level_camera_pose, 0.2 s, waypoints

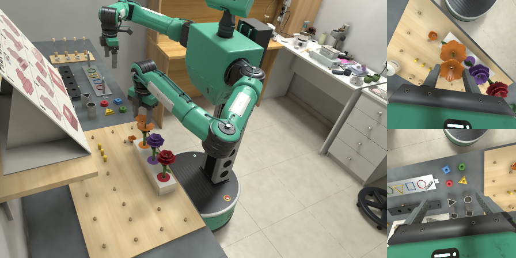R -303 655 1289, 0 100 0, 49 0 -87, 110. L -100 702 924, 1 100 0, 86 -1 -51, 52. Base. Camera 922, 9 62 78, 99 -15 0
R424664572500600500549500413110 L475675481501600500586499449052 B500500500

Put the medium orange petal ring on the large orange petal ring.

L476676483501600500586499449051
